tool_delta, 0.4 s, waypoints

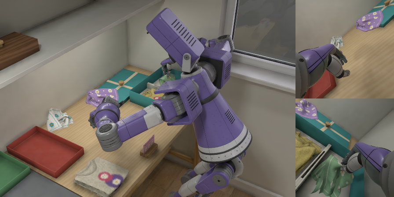R 120 1188 2076, 0 100 -1, -83 1 56, 0, tips 14 35 125, 21 48 125, 6 50 127, -13 47 122. L -254 1172 1499, 0 100 0, 74 0 -67, 26, tips 15 -26 124, 21 -68 125, 4 -67 125, -13 -68 122. Base. Camera 1281, 0 55 83, 100 0 0

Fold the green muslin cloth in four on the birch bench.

R501478442505500500500t506536483i498481491m499486493r500501500 L500500500500500500501t500500500i500500500m499499500r500500500 B499500500
